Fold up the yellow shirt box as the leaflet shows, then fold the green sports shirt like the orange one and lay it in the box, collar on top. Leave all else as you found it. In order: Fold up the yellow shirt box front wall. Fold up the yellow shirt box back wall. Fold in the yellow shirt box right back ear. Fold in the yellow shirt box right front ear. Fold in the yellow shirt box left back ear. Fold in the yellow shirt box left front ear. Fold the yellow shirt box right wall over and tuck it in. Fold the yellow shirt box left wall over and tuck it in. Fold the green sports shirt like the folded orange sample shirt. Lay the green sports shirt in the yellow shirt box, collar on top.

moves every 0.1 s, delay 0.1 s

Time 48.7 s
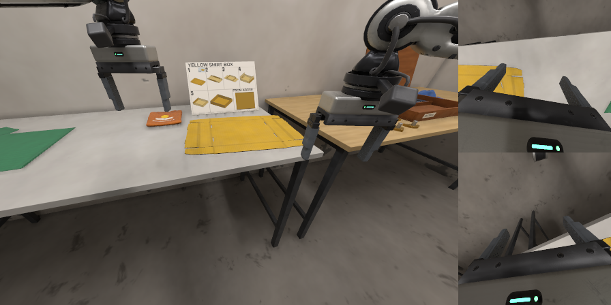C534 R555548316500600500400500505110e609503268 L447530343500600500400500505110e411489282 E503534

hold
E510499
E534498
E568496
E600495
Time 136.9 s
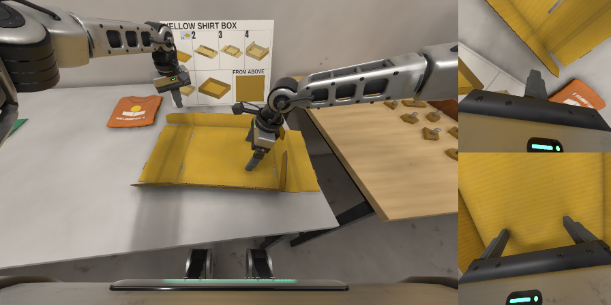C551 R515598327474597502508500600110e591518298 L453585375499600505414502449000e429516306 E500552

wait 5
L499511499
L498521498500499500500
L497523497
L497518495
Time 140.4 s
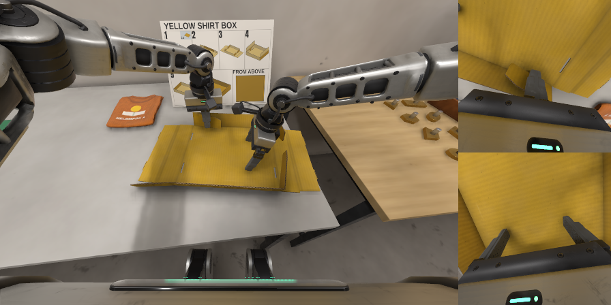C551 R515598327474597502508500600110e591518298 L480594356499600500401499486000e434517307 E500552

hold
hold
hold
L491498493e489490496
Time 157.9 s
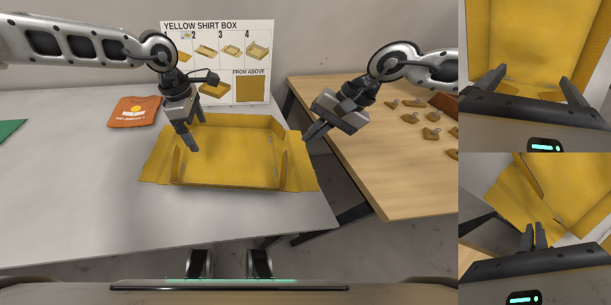C551 R556579324468595502418471549000e620520269 L479580330521598498493500400109e406509295 E500552

R520507499505485501500 L508520499e506507505
R519509499505485500500 L506521499500500499500e505509505
R518513499505485500500 L506520500500500499500e505509505
R515521499505486500500 L505520500
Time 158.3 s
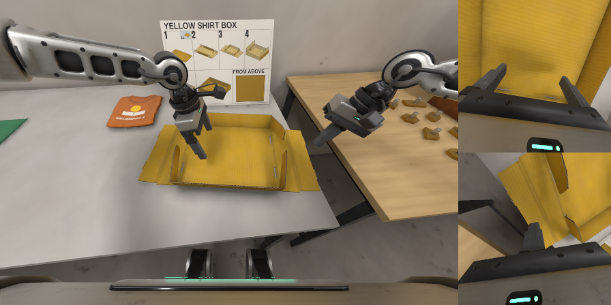C551 R564583324466594502409467526000e623523264 L483588330524597498493500400109e409513298 E500552

R511528499504488500500 L505518500500500499500
R508526499503491500500 L504515500
R506520499503493500500 L502511500
R504511499 L501506499
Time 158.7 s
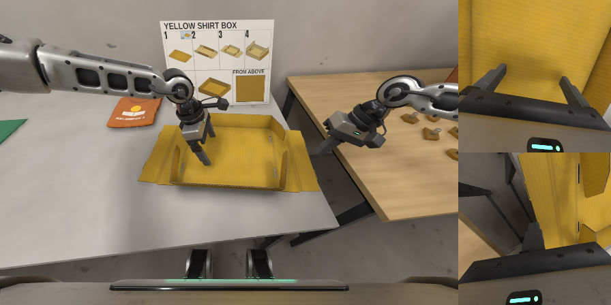C551 R569594323466594502406466509000e624526262 L485596329525597498493500400109e411517299 E500552

hold
hold
L500500500
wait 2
L500499500
hold
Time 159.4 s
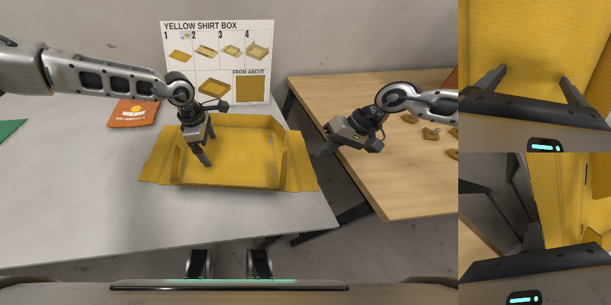C551 R570595323466594502406466507000e624527261 L485597329525597498493500400109e412518300 E500552

hold
hold
L500502500
L500507500
L500510500
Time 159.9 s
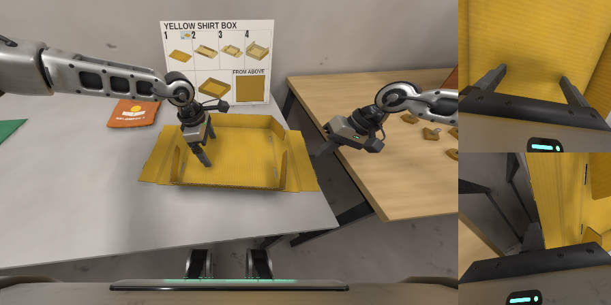C551 R570595323466594502406466507000e624527261 L485597329525597498493500400109e412518300 E500552

L501509500
L500510500
hold
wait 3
L501509500
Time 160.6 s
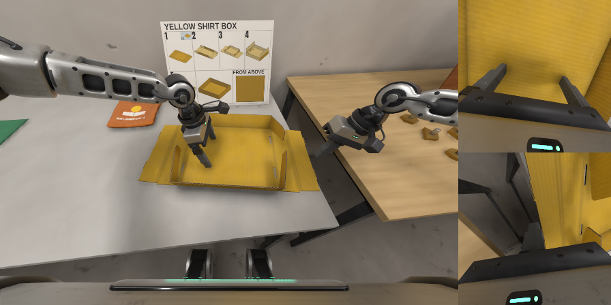C551 R570595323466594502406466507000e624527262 L485598330524597498493500400109e412519300 E500552

hold
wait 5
R499508504500499500500
R497516506
R496517504
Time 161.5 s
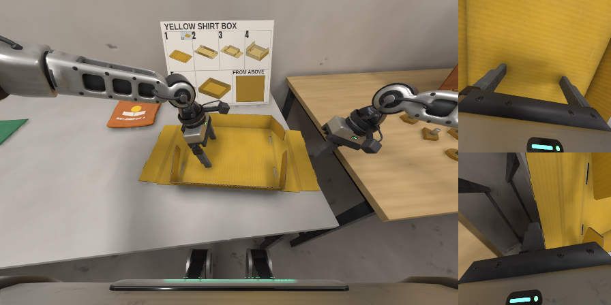C551 R569597324466594502406466506000e624527262 L485598330524597498493500400109e412519300 E500552

R496513502
R496507501
R496502501e499497504
R496497501
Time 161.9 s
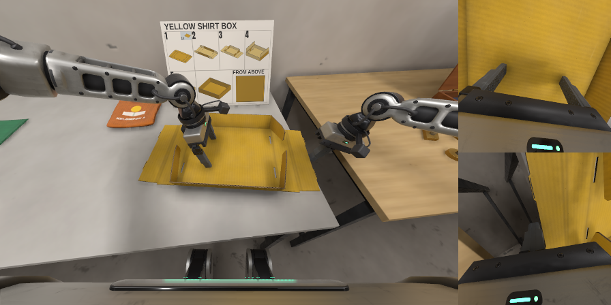C551 R567602325466594502406466506000e623529265 L485598330524597498493500400109e412519300 E500552

R497493501
R497489501
R496484501
R492477501
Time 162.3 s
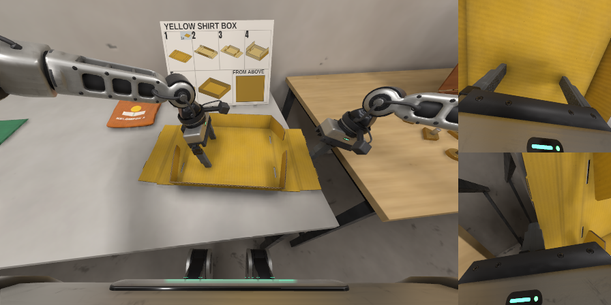C551 R566598325466594502406466506000e622527265 L485598330524597498493500400109e412518300 E500552

R488474501
R485476501
R484480501
R482482502
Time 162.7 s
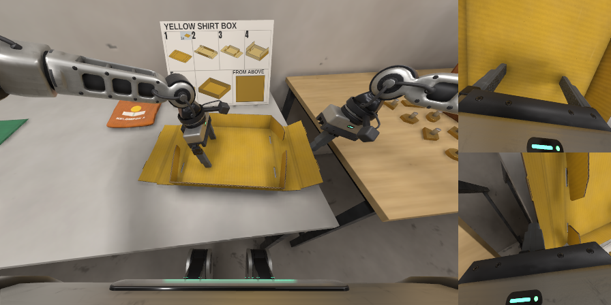C551 R562587325467594502406467506000e622524266 L485598330524597498493500400109e412518300 E500552

R479484502
R477485502
R476488502e493491511
R476490502
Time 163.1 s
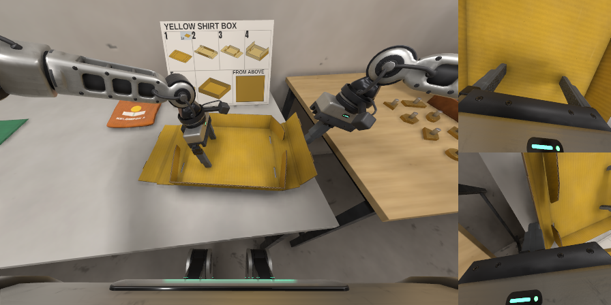C551 R554580325466594502406466506000e620522269 L485598330524597498493500400109e412518300 E500552

R476491502
R475494502
R475497502
R484500502
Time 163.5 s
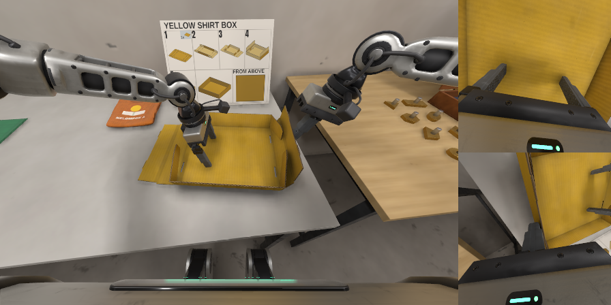C551 R544576326466594502406466506000e616518275 L485597330524597498493500400109e412518300 E500552

R494501501
hold
hold
hold
R492505501500500500518
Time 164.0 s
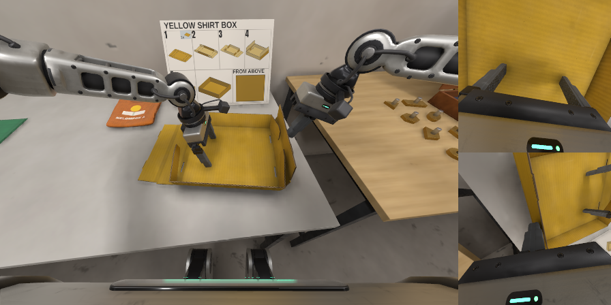C551 R542575326466594502406466506000e614518277 L485597330524597498493500400109e412518300 E500552

R485509502500500500540
R486513502500499501530
R490514502500500502517
R492516501500500502500
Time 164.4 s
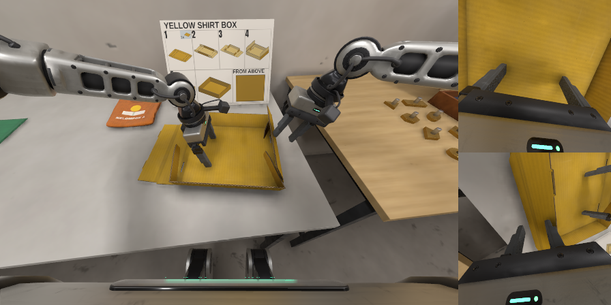C551 R538578326465594502406465506042e612518280 L485597330524597498493500400109e412518300 E500552

R492515501500500502500
R496512501
hold
hold
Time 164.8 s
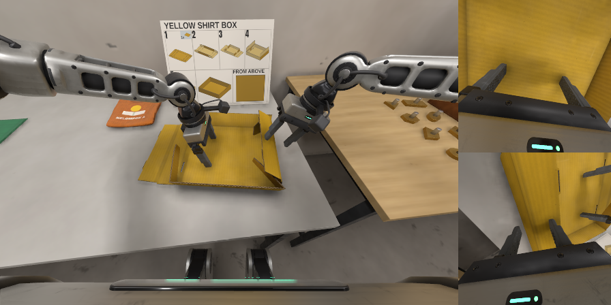C551 R534582327462592503408462506057e612521281 L485597330524597498493500400109e412518300 E500552

hold
hold
hold
R504502501499500499496
